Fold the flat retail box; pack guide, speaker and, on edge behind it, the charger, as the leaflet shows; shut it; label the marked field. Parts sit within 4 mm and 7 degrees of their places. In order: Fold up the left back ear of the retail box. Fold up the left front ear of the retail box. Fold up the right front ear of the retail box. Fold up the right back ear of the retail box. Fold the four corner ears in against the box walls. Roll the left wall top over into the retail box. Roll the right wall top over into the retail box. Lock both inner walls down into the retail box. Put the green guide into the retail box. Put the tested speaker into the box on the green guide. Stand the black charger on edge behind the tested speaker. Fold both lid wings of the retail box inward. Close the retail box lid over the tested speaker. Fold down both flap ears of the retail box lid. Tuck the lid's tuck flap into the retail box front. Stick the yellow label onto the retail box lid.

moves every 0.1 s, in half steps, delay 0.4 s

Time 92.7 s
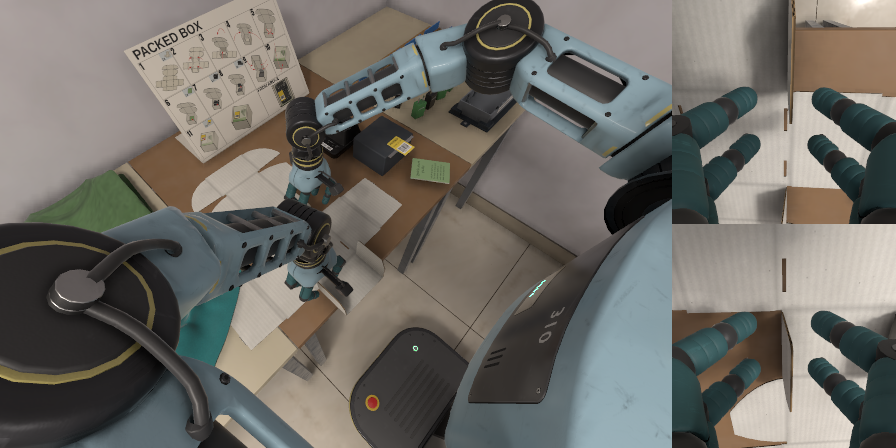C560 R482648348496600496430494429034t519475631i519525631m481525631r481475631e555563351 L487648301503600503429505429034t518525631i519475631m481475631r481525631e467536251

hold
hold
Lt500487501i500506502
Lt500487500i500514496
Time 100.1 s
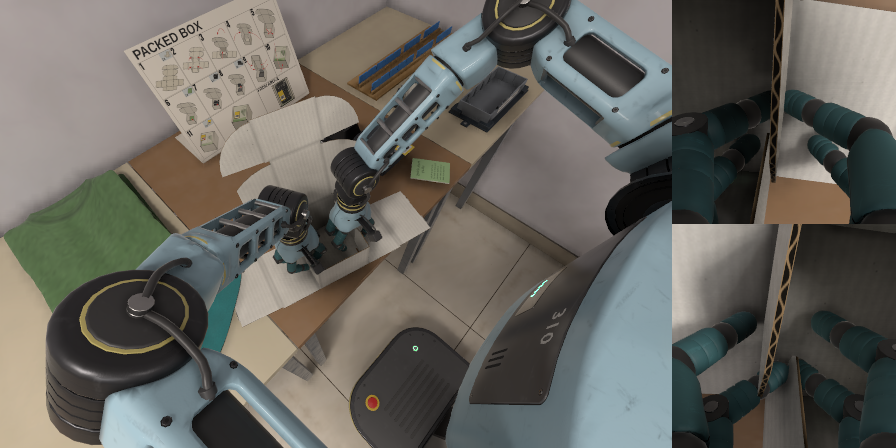C560 R503659331495600497418495442034t519475631i519525631m481510629r481496627e560554353 L478659317503600504417505445000t518505629i519493626m481475631r481525631e460560254

hold
hold
hold
Lm500508501r500493501
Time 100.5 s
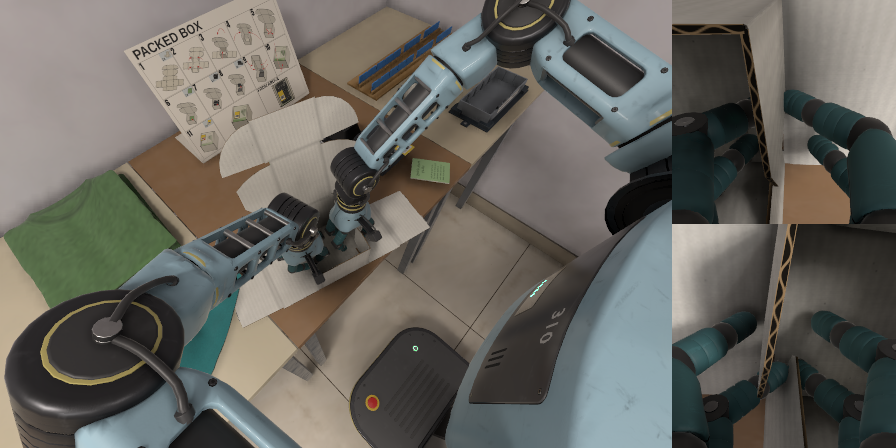C560 R503659331495600497418495442034t519475631i519525631m481510629r481496627e560554353 L479658317498599515411505455000t518505629i519493626m481475631r481525631e458559250

Lm500513497r500487497
Lm500514496r500487497
Lm500514495r500487496
Lm500511496r500489497
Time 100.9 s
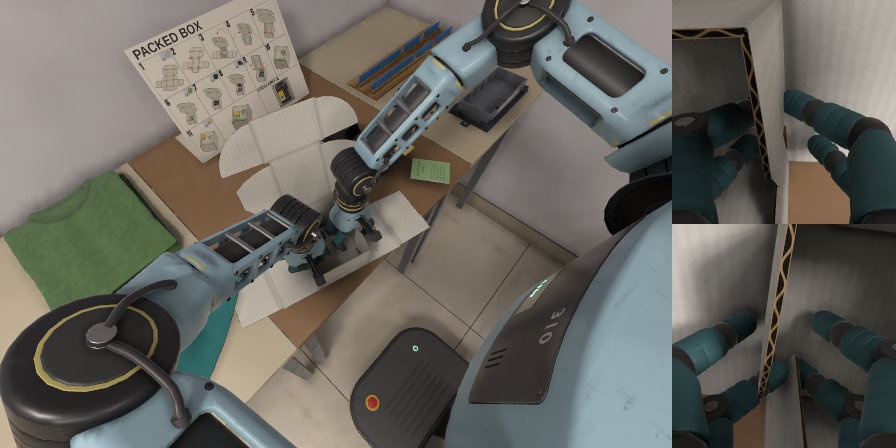C560 R503659331495600497418495442034t519475631i519525631m481510629r481496627e560554353 L479657317497599516410505457000t518505629i519493626m481476631r481524631e458559250

Lm500510497r500490497
Lm500509497r500490497
hold
hold
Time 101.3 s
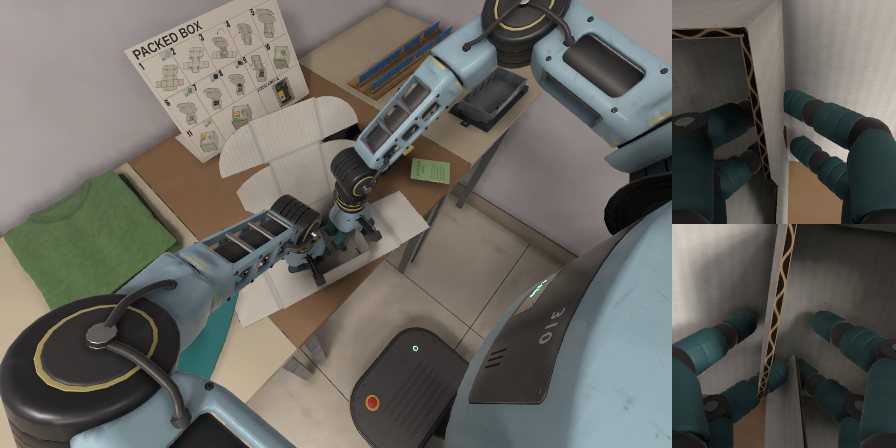C560 R503659331495600497418495442034t519475631i519525631m481510629r481496627e560554353 L479657317497599516410505457000t518505629i519493626m481492627r481509628e458559250

Rm500506499r500492501
R502502500500502500500r500493500
Rm500506499r500494499
Rm500508500r500492501
R500498498m500511502r500488503
Rm500511502r500486504
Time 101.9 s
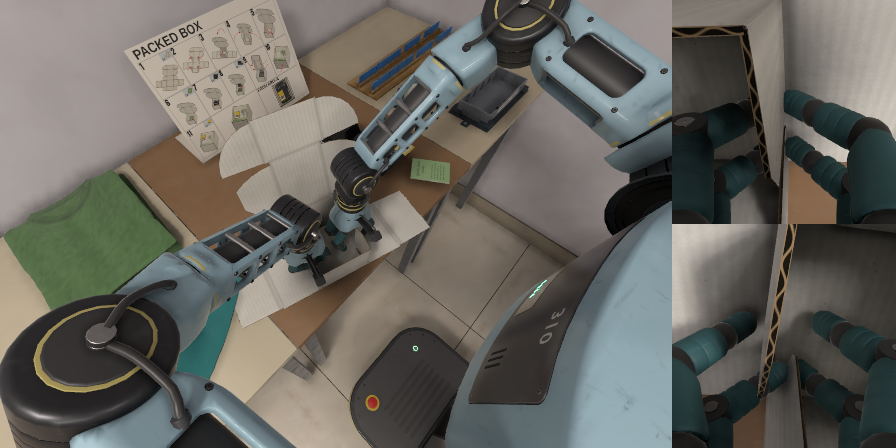C560 R503659331496600497418495442034t519475631i519525631m481511629r481493627e560554353 L479657317497599516410505457000t518505629i519493626m481493628r481507628e458559250

R500498498r500488503
Rm500504501
hold
hold
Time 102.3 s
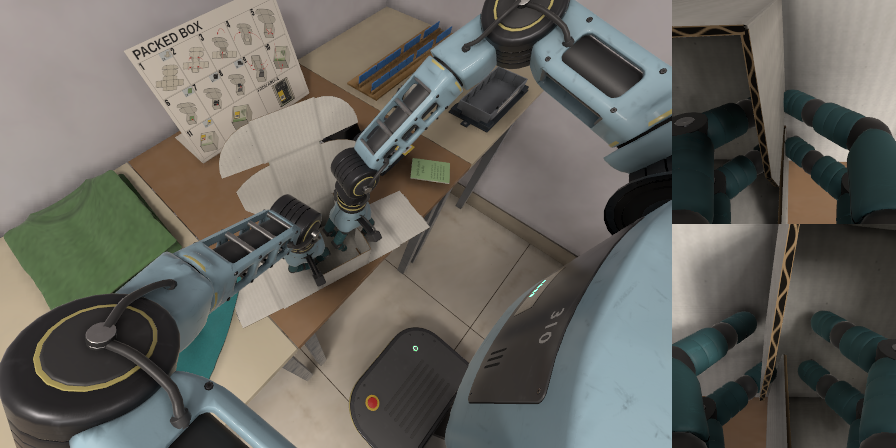C560 R503659331495600497418495443034t519475631i519525631m481521629r481483629e560554353 L479657317497599516410504456000t518505629i519493626m481493628r481507628e458559250

R504488493498504500500e479464475
R507476497500512500500e466426449
R508470502500516500500e471424448
R507472506502516500500e487448466
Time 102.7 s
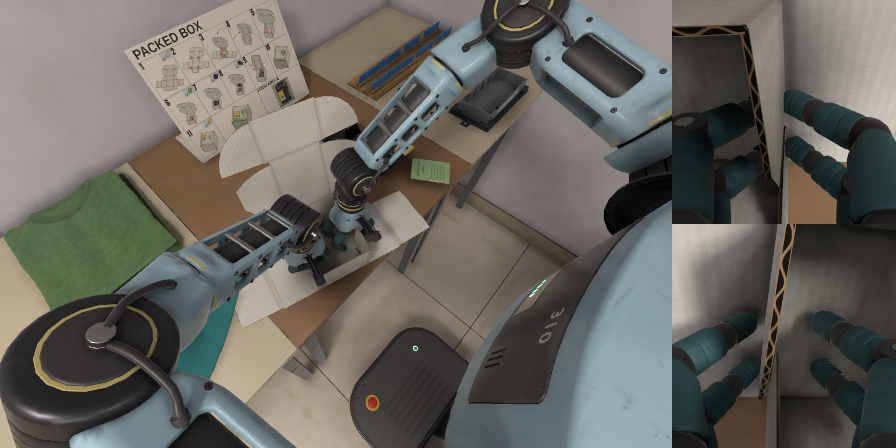C560 R503659331495600497418495443034t519475631i519525631m481527631r481474631e560554353 L479657317497599516410504457000t518505629i519493626m481493628r481507628e458559250

R505482503500512500500
R504490501
hold
hold
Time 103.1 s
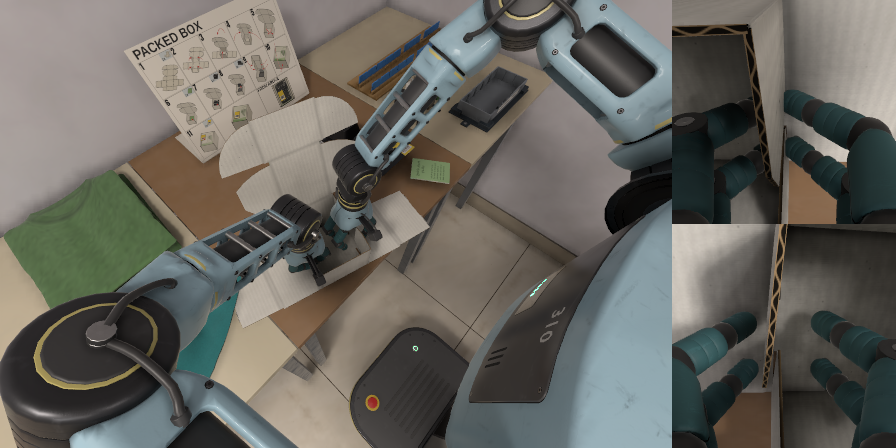C560 R504655331495600497414494449034t519475631i519525631m481527631r481473631e556542346 L479657317497599516410505457000t518505629i519493626m481493628r481507628e458559250

hold
hold
Rm500492500r500509500
Rm500489499r500511498
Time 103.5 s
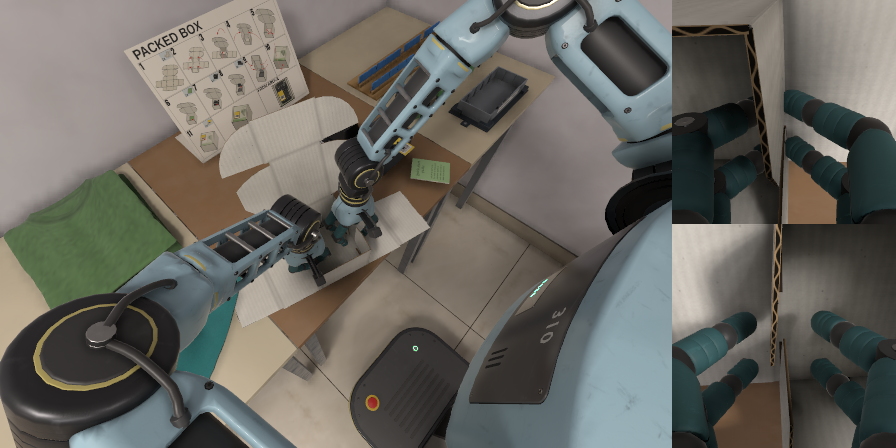C560 R504654331495600497412494452034t519475631i519525631m481527631r481473631e556541345 L479657317497599516410505457000t518505629i519493626m481493628r481507628e458559250

Rm500488497r500513497
Rm500488497r500513497
Rm500489497r500511497
Rm500490498r500510497
Rm500490497r500510497
Rm500490497r500510497
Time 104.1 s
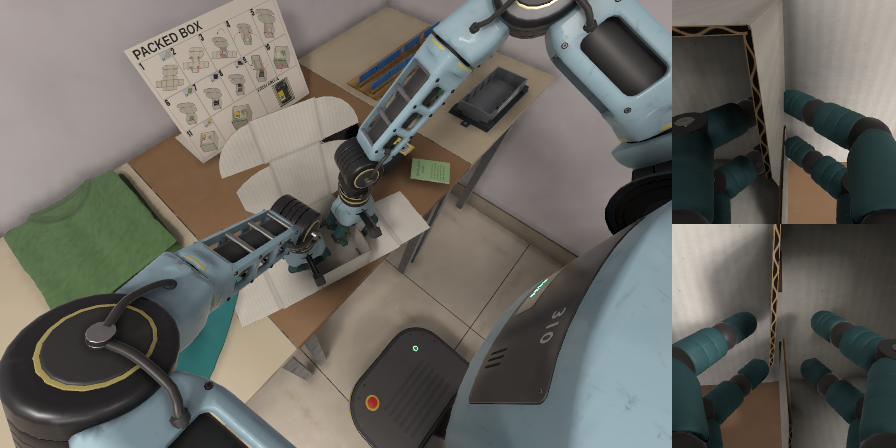C560 R504654331495600497412494452034t519475631i519525631m481516629r481484629e556541345 L479657317497599516410504457000t518505629i519493626m481493628r481507628e458559250

Rm500490496
Rr500510496
hold
hold
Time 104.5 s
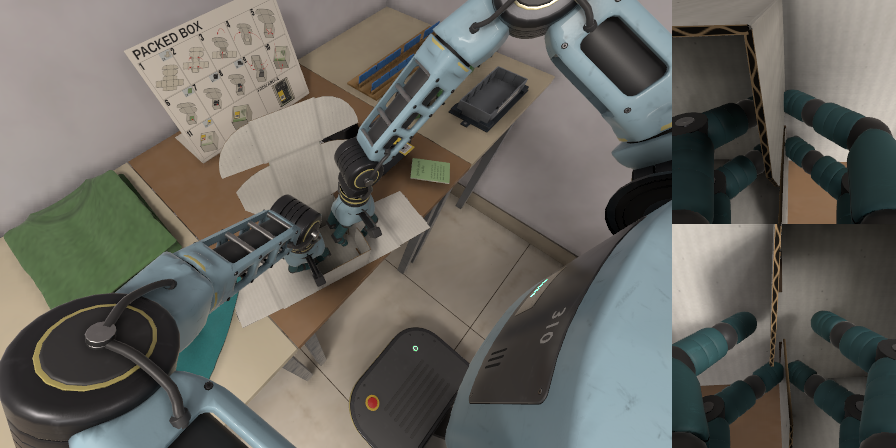C560 R504654331495600497412494452034t519475631i519525631m481508628r481493627e556541345 L479657317497599516410504457000t518505629i519493626m481493628r481507628e458559250

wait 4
R500500500 Lm500493500r500507500
Lm500494499r500506499
Lm500494499r500506499
R500500498 Lm500493499r500507499
Lm500491501r500509501
Lm500490501r500511501
Lm500489502r500511502
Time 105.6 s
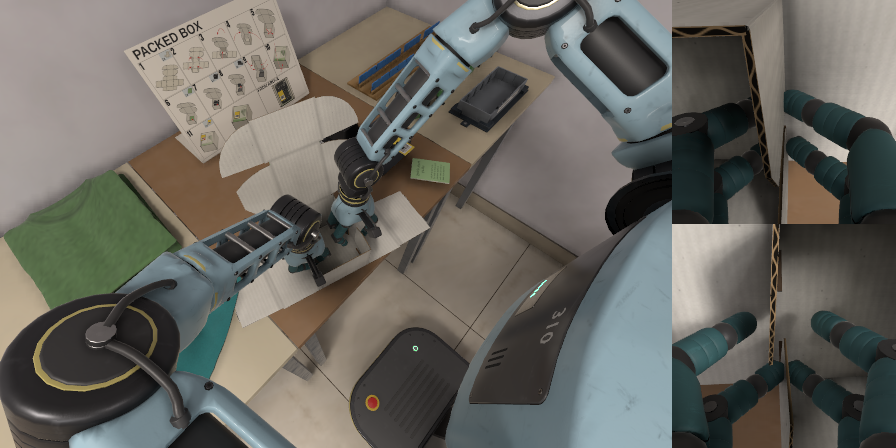C560 R504654332495600497412494452034t519475631i519525631m481507628r481494628e556541345 L479657317497599516410504457000t518505629i519493626m481489627r481512628e458559250

L500500498
hold
hold
hold
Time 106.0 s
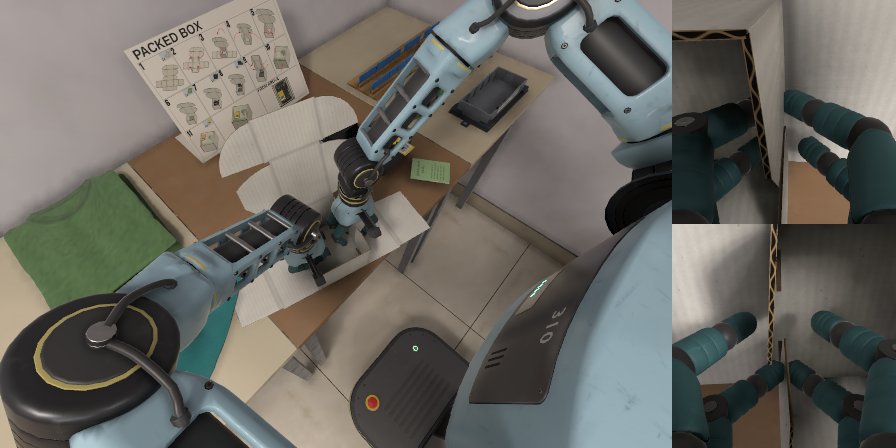C560 R504654331495600497412494452034t519475631i519525631m481507628r481494628e556541345 L479657317497599515410504457000t518505629i519493626m481481627r481520628e458559250

R504504499500496500500 L503502497497496497500
R507508497500492500500 L504504493491490494500
R509512496500486500500 L509504488486482491500
R507514495500482500500 L512504484484476490500
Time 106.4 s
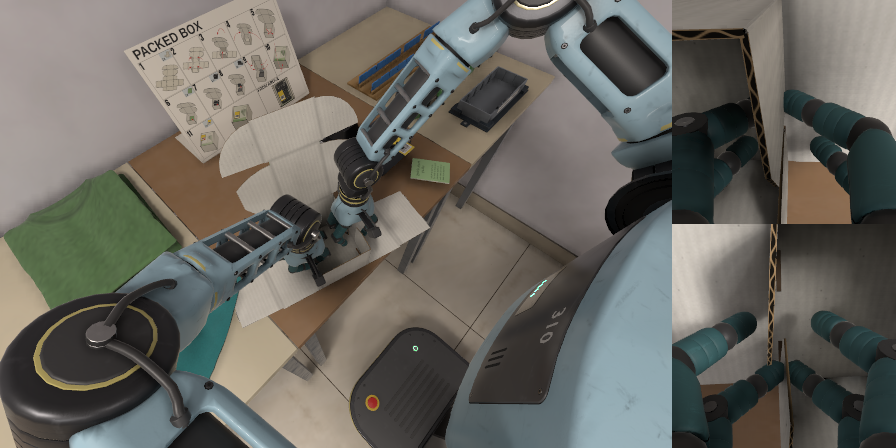C560 R504654331495600497412494452034t519475631i519525631m481507628r481494628e556541345 L479657317497599515410504457000t518505629i519493626m481474629r481527629e458559250

R507512497500478500500 L514504483486472491500
R504510499500476500500 L515504481490472492500
R504506499500474500500 L515502479495472495500
R502504500500474500500 L517502479498474498500
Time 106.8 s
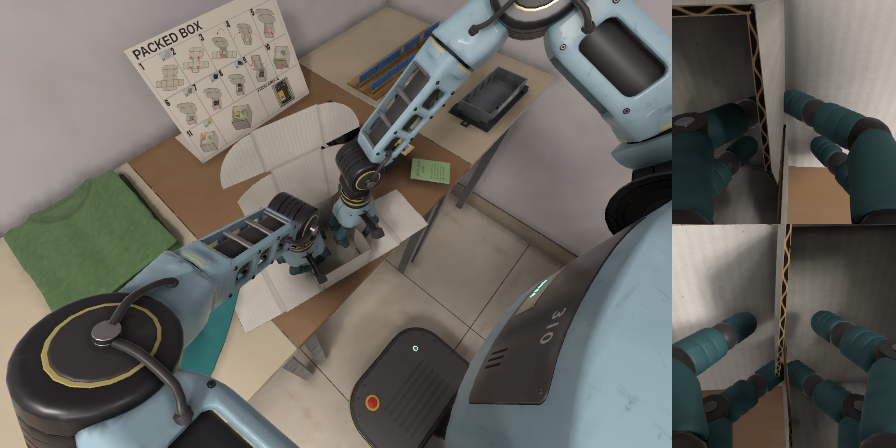C560 R505655331495600497416495446034t519475631i519525631m481507628r481494628e556542346 L480658315501600508415505448000t518505629i519493626m481473629r481527629e458561251

R502502502500476500500 L517500481500474500500
R502500502500476500500 L518500484500476500500
R503500505500480500500 L517500487500480500500
R503500505500482500500e511516515 L518500492500484500500e506492508
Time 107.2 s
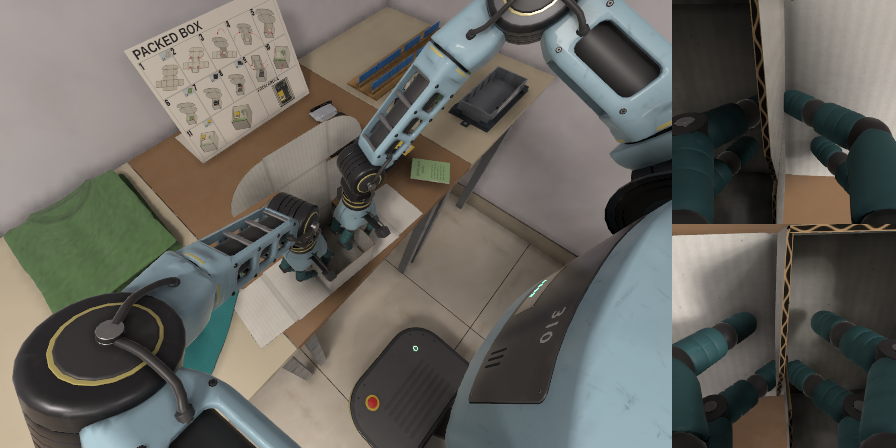C560 R506657331496600496426495433034t519475631i519525631m481507628r481494628e556543347 L483658312504600504425505434000t518505629i519493626m481473629r481527629e458561250

R503500505500486500500 L519500496498488498500e521468523
R503500503e513520517 L513500497500490498500e537446537
R504500501500496500500 L504500499500494500500e532452530
hold
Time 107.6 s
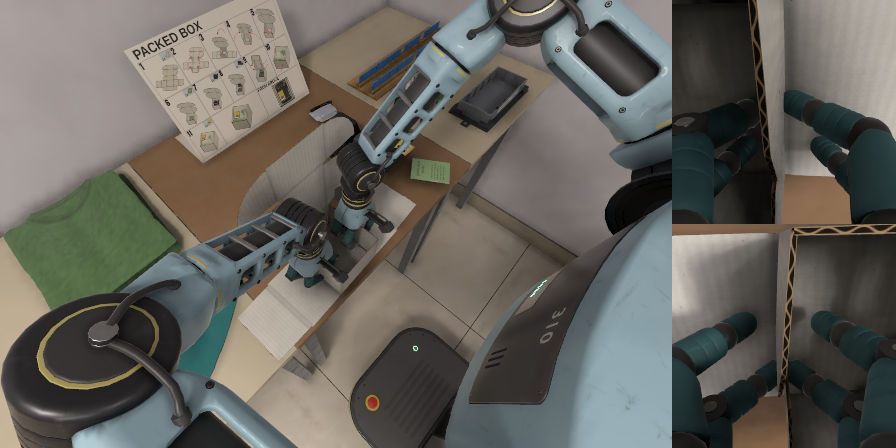C560 R506657332496600496435495424034t519475631i519525631m481507628r481494628e558545349 L486658310503600504435505425000t518505629i519493626m481473629r481527629e458559250

hold
hold
hold
hold
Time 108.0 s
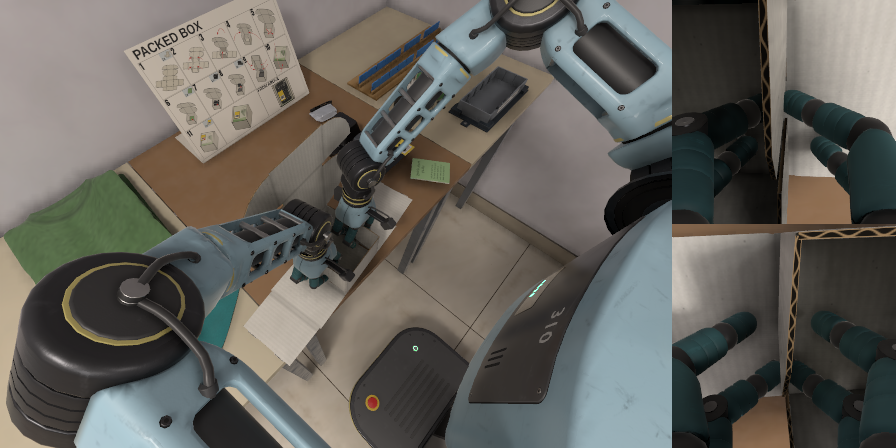C560 R506657333496600496438495422034t519475631i519525631m481507628r481494628e560547351 L487659310503600504438505422000t518505629i519493626m481473629r481527629e463552255

hold
Rt500512502i500494502
Rt500512501i500486496
Rt500514499i500486496
Rt500510498i500486495
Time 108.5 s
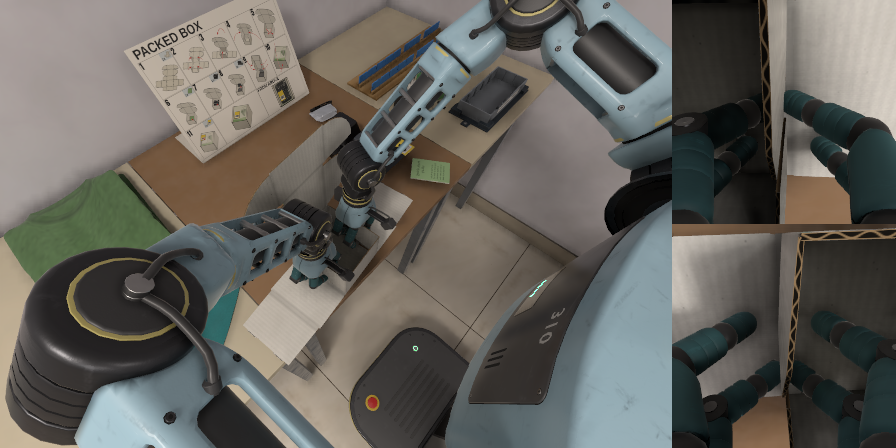C560 R506657332496600496438495422034t519475631i519525631m481507628r481494628e560547351 L487659309503600504438505422000t518505629i519493626m481473629r481527629e463552255

Ri500487495
Ri500488495
Ri500488494
hold
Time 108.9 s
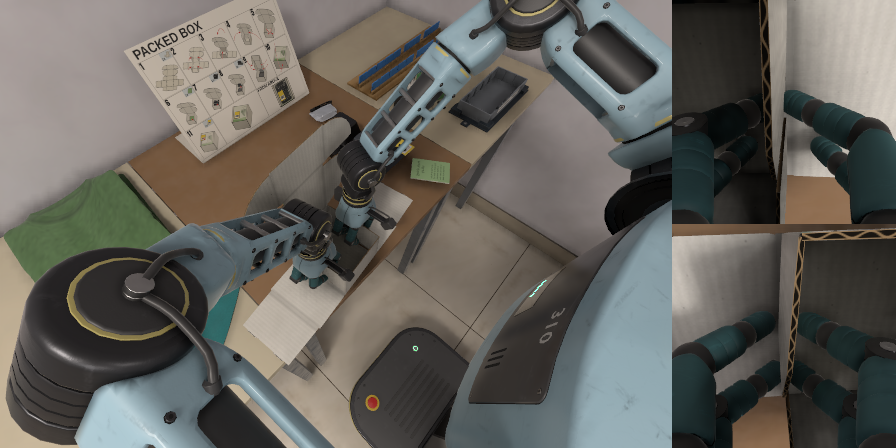C560 R506657332496600496438495422005t519490631i519511628m481507628r481494628e560547351 L487659309503600504438505422000t518505629i519493626m481473629r481527629e463552255

hold
R500502498t500503499i500488494 L502500498
Rt500506499e506514510 L502502498
R500504498t500508497i500489494 L502504498
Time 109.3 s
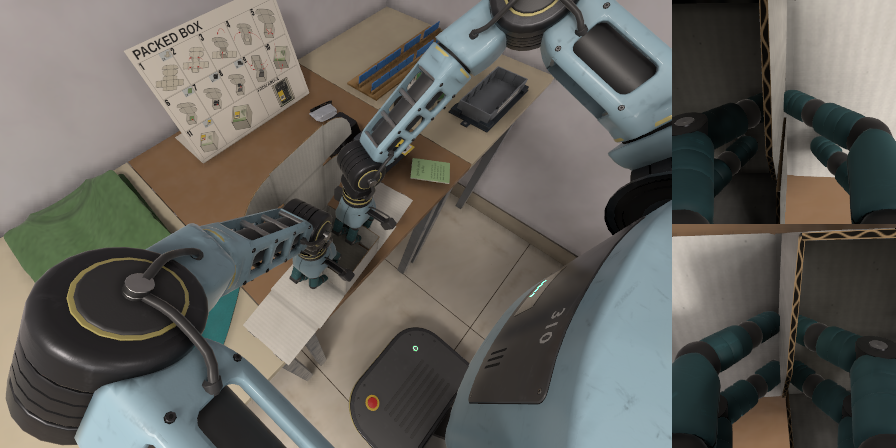C560 R506657332496600496438495422000t519491631i519505626m481507628r481494628e560547351 L487659309503600504438505422000t518505629i519493626m481473629r481527629e463552255

Rt500511496e508520512
Rt500513495
Rt500514494
hold
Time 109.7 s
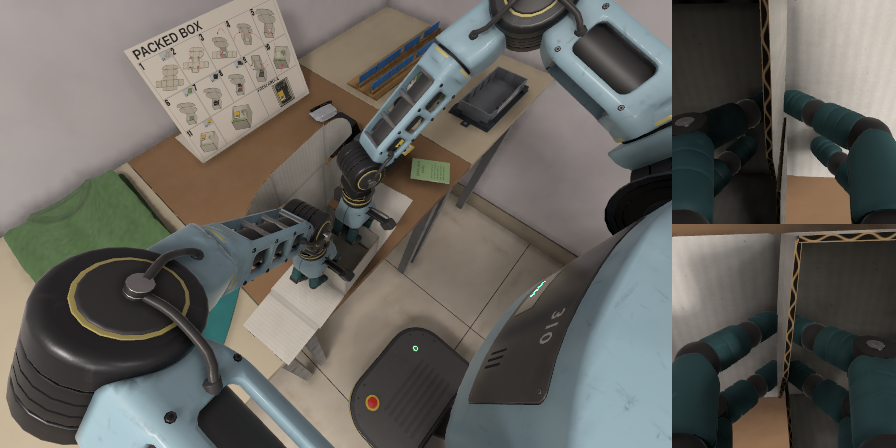C560 R506657332496600496438495422000t519491632i519504626m481507628r481494628e560548352 L487659310503600504438505422000t518505629i519493626m481473629r481527629e463552256

hold
Lt501505502i500489505m500507502r500492501
Lm500509502r500491501
Lm500509502r500491502
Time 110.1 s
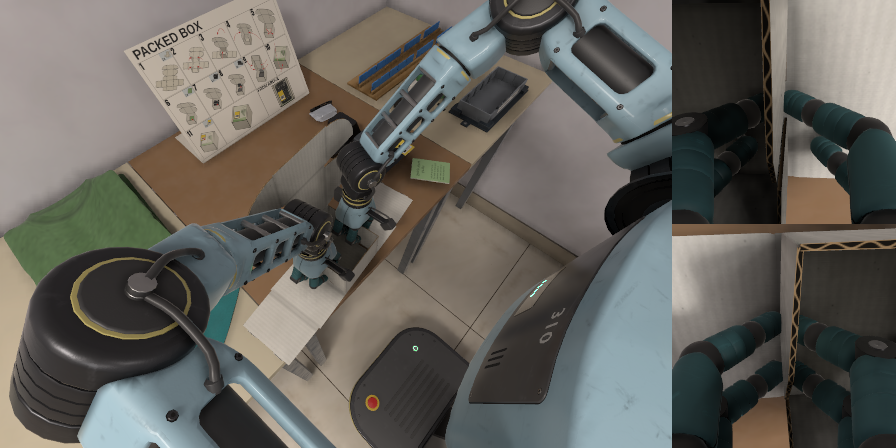C560 R506657332496600496438495422000t518493631i519506627m481507628r481494628e561549352 L487659310503600504438505422000t518505629i519493626m481473629r481527629e463552256

Lt500505501i500500501m500501500r500499500
Lt500506501i500501501m500504501r500496501
Lm500503500
hold
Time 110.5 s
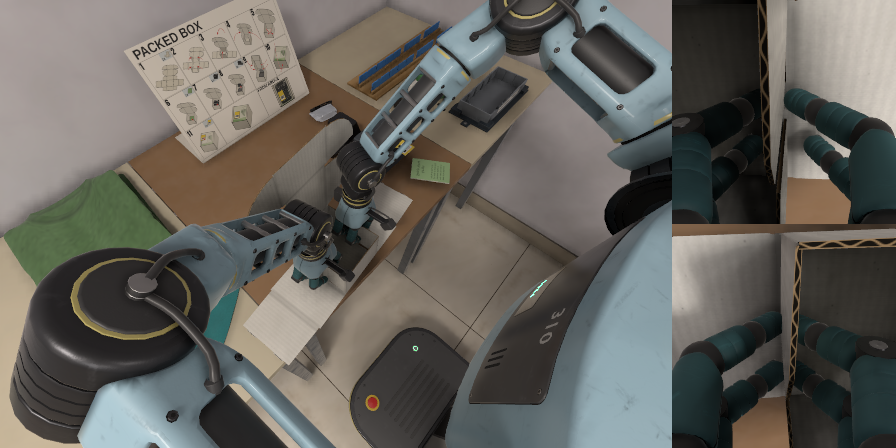C560 R506657332496600496438495422000t518493631i519506627m481507628r481494628e561549352 L487659309503600504438505422009t519509630i519484630m481481631r481520630e463552256

Lr500498500
Lt500501500m500501500
hold
L500482498
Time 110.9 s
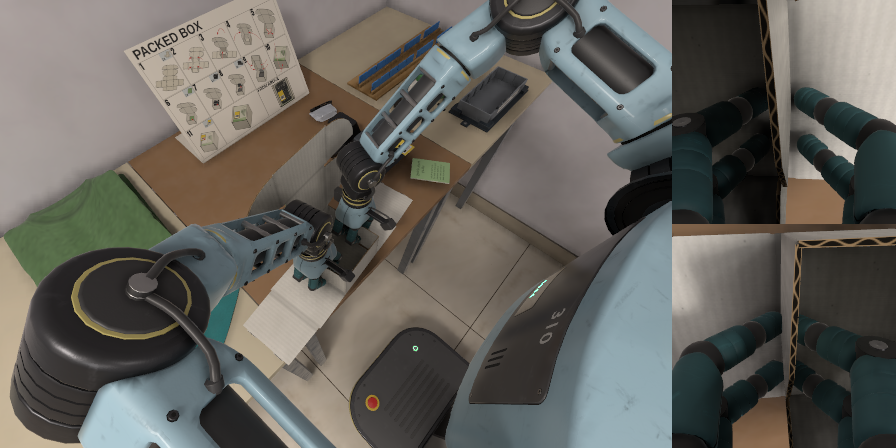C560 R506657332497600496438495422000t518493631i519506627m481507628r481494628e561549352 L487659309503600504438505422014t519515631i519485631m481484631r481516631e463552256

L500444498
L500410498
L498390498
L490398488505500495500
L478422468518500486500
L466450451528500478500
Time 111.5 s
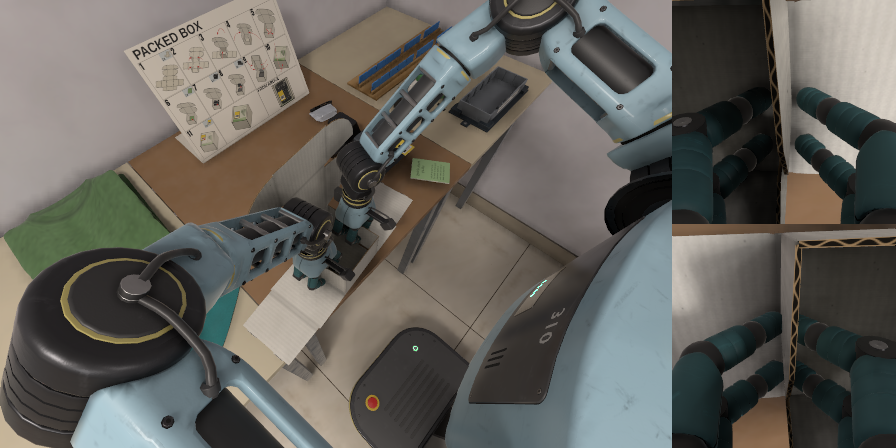C560 R506657332497600496438495422000t518493631i519506627m481507628r481494628e561549352 L487654309503600504438505422015t519516631i519485631m481484631r481516631e463547253

L458472441532500474500
L458486439533500473500
L460494440533500473500e457570343
L460496440533500473500e471594336
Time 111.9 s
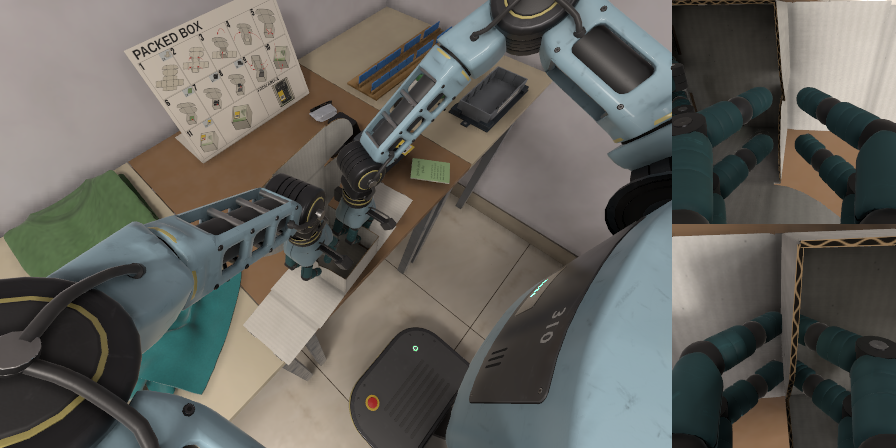C560 R506657333496600496438495422000t518494631i519506627m481507628r481494628e561549352 L486638308506599508438510422015t519516631i519485631m481484631r481516631e460540244

L458496439535498473500e493600341
L456496439535498473500e514592354
L456496439535498473500e531578372
L458496441534498475500
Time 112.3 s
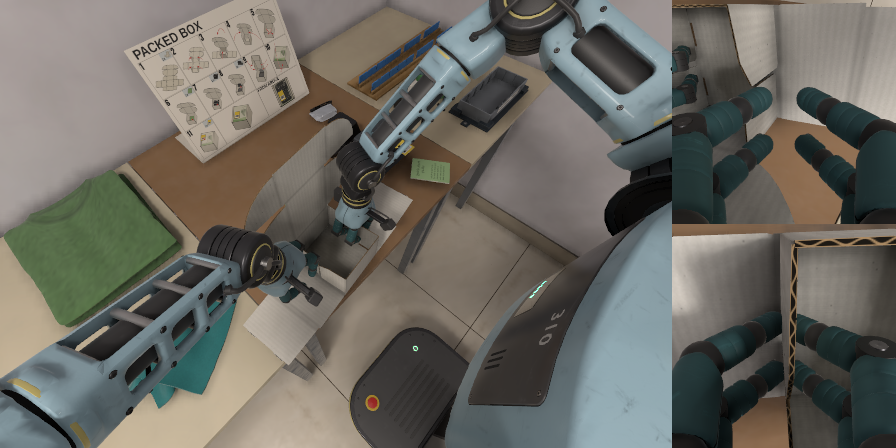C560 R506657332496600496438495422000t518494631i519506627m481507628r481494628e561549352 L478634297524592531443539428015t519516631i519485631m481485631r481516631e449550210

L460496442534500475500
L466496451528500478500
L480498471518500486500
hold
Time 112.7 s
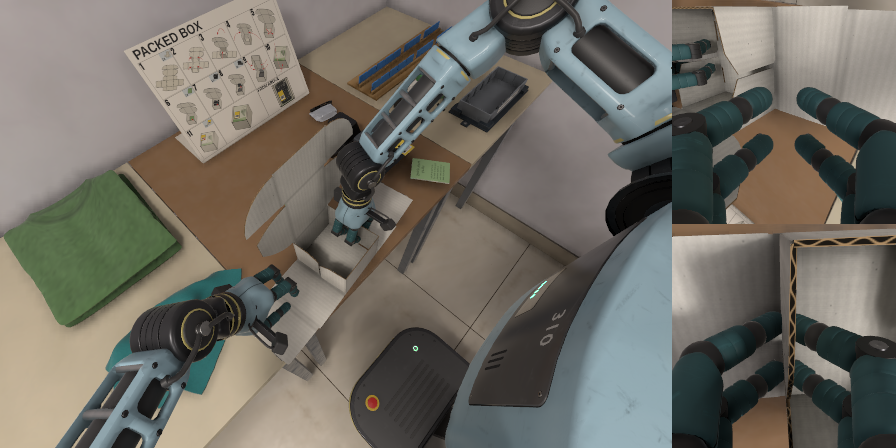C560 R506657332497600496438495422000t518494631i519506627m481507628r481494628e561549352 L471634287536580547451560437015t519516631i519485631m481485631r481516631e451562190

hold
hold
L502498500
Lt500513500i500511497m500511497r500508500
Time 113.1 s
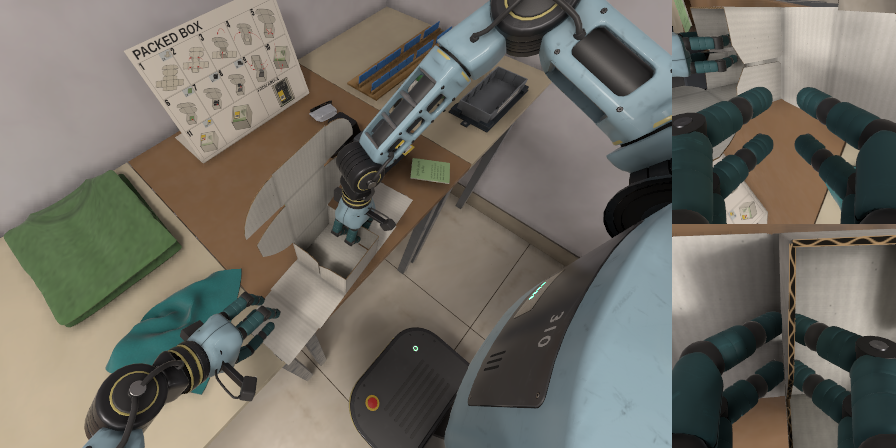C560 R506657332497600496438495422000t518494631i519506627m481507628r481494628e561549353 L464633279546564561461577449015t519516631i519485631m481485631r481516631e458569177

Lt500514500i500514495m500514495
Li500514495m500513495r500509500
Li500513494m500513494r500509500
Li500513493m500512493
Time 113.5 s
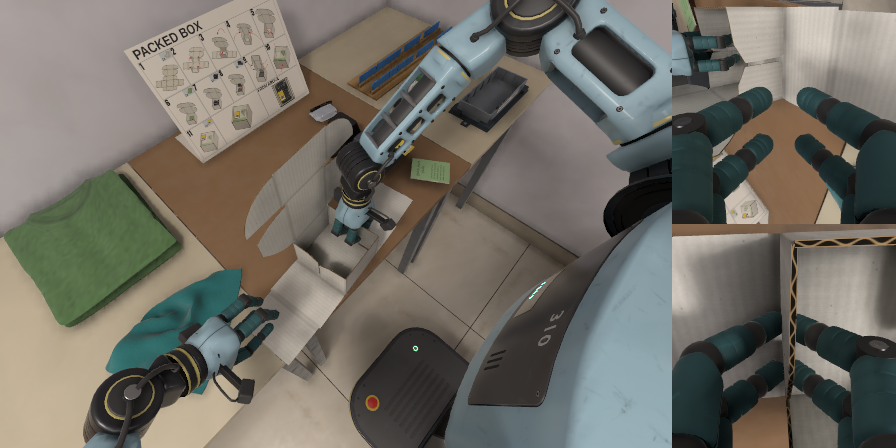C560 R506657332497600496438495422000t518494631i519506627m481507628r481494628e561549353 L464633279546564561461577449015t519516631i519485631m481485631r481516631e458569177

Li500512492m500512492
Li500512492m500512492
Li500509492m500511491
Li500507493m500508492
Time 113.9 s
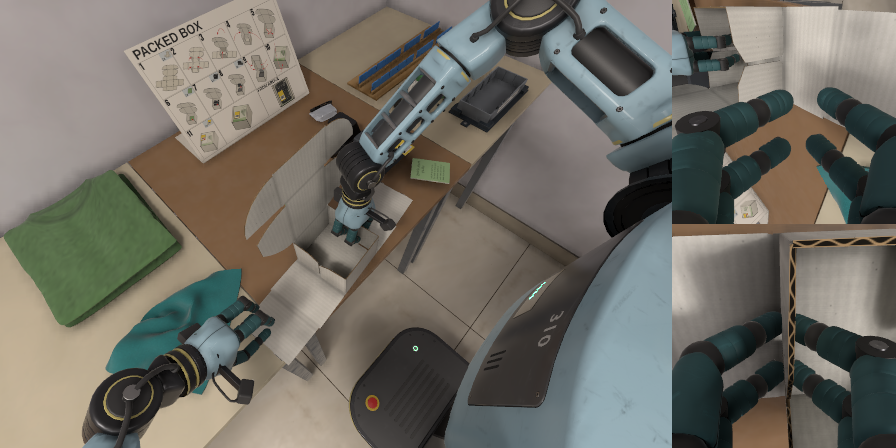C560 R506657332497600496438495422000t518494631i519506627m481507628r481494628e561549353 L464633279546564561461577449012t519529631i519501625m481501625r481527631e458569177

Li500504494m500505494
Li500503495m500503495
Li500502495m500502495
Li500502495m500502495
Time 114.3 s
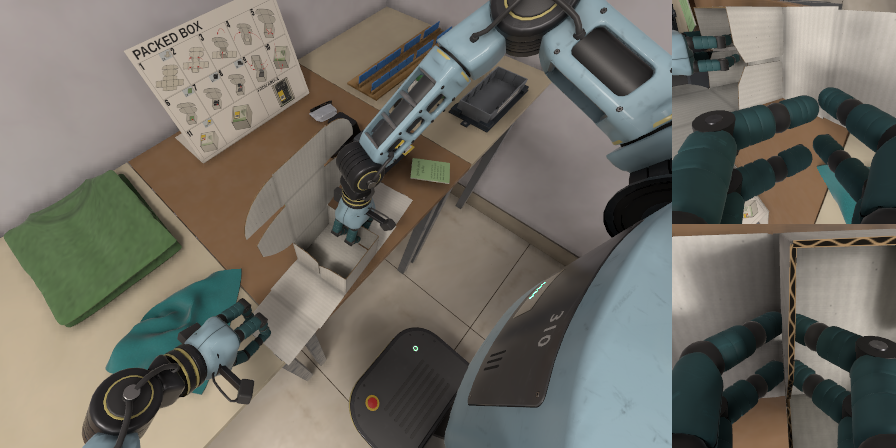C560 R506657332497600496438495422000t518494631i519506627m481507628r481494628e561549353 L464633279546564561461577449000t519530631i519514616m481514615r481529631e458569177

Li500502495m500502495
Li500502495m500502495
Li500502495m500501495
L504498501i500501495m500501495
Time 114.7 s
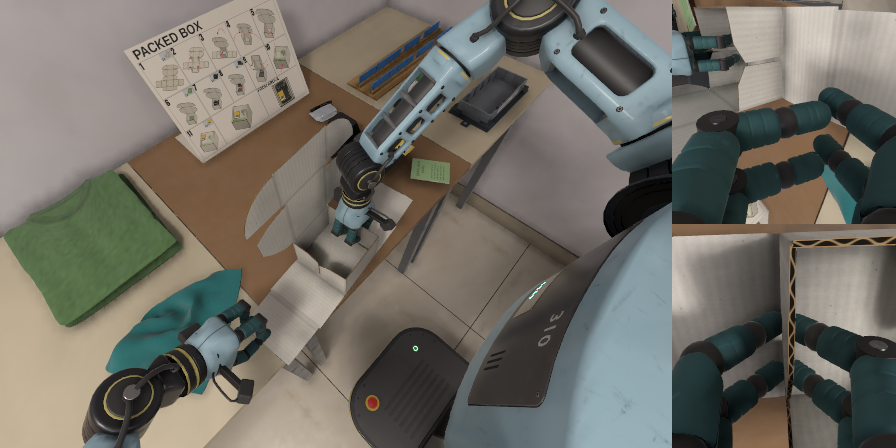C560 R506657332497600496438495422000t518494631i519506627m481507628r481494628e561549353 L464633279546564561461577449000t519530631i519518610m481518609r481529631e458569177

Li500501495m500501495
Li500501495m500501495
Li500501495m500501495
Li500501495m500501495
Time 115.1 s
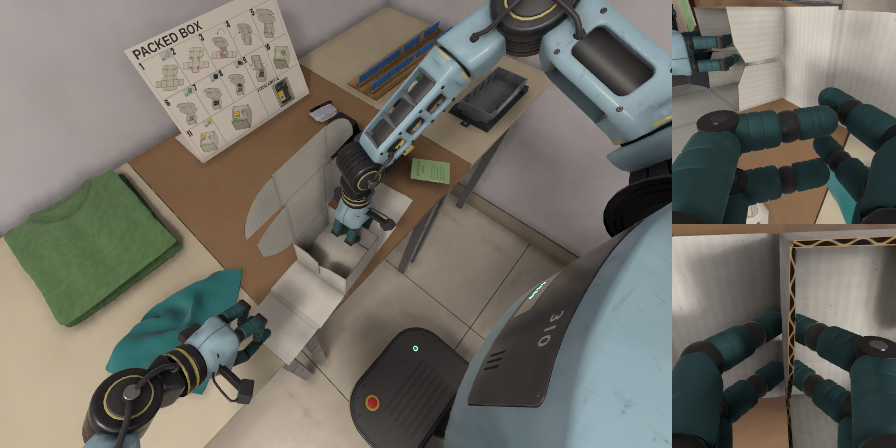C560 R506657332497600496438495422000t518494631i519506627m481507628r481494628e561549353 L464633279546564561461577449000t519530631i519520603m481521602r481529631e458569177

Li500501495m500500495
Li500500495m500500495
R504504501492498506500 L489522483i500500495m500500495
R504504501480498514500e547534539 L470554460i500500495m500500495
R504504501471498520500e574554556 L465586453500502500500i500500495m500500495
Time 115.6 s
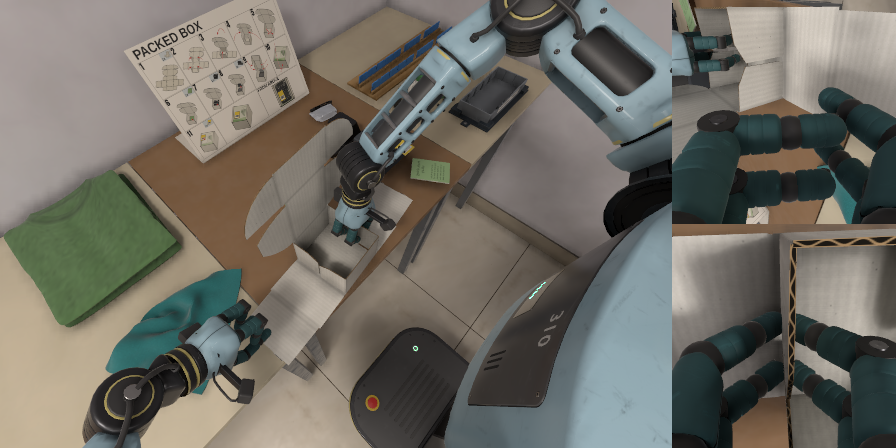C560 R506657332497600496438495422000t518494631i519506627m481507628r481494628e561549353 L464633279546564561461577449000t519530631i519521597m481522596r481529631e458569177

R506506501468498524500e584566556 L477602466i500500495m500500495
R505506503472500522500 L500592498i500500495m500500495
R505504503478500518500 L523566526
R504504501495500503500e517522508 L532536538
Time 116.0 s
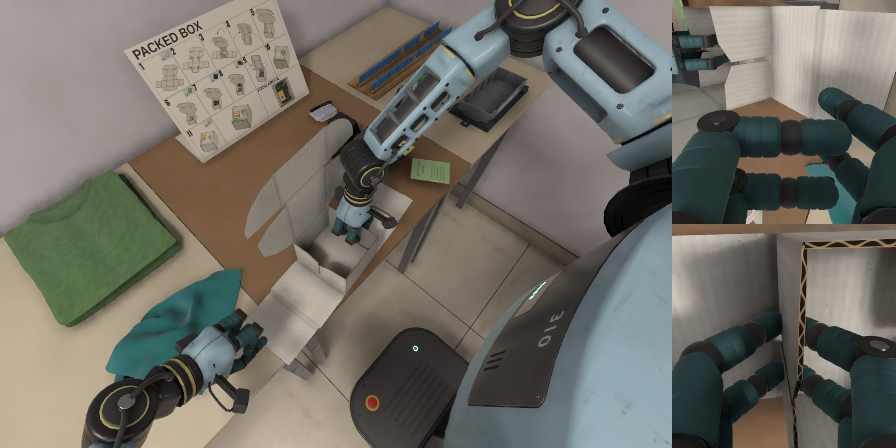C560 R506657332490599487440484422000t518494631i519507627m481507628r481494628e567553358 L460640274547564561461577449000t519530631i519522590m481522589r481529631e458570176

R502504498513500489500e481508494 L529512533502498500500
R501504496528500478500 L519486523505498497500
R499504494534500475500 L513464515507500495500
R499504496537500473500 L511446513510500494500
